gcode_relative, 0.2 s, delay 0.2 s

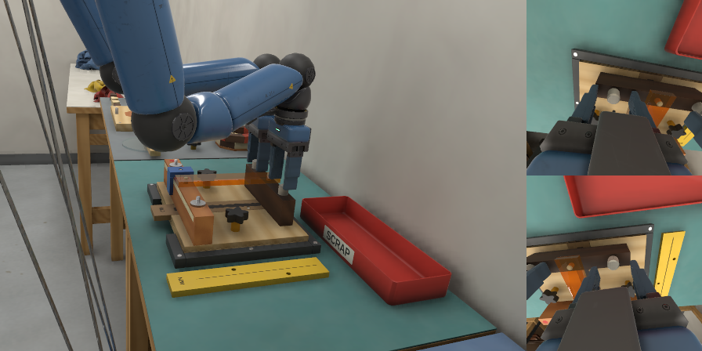R 481 -112 1000, -1 0 -100, -14 -99 0, 57. L 525 54 980, -1 1 -100, -23 -97 0, 58. Base. Camera -86 -838 1326, 55 77 -33, 83 -55 10

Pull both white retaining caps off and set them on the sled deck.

T1 G91 G1 X0.9 Y-0.1 Z-4.5 A0.0 B0.0 C-0.3 S56.8
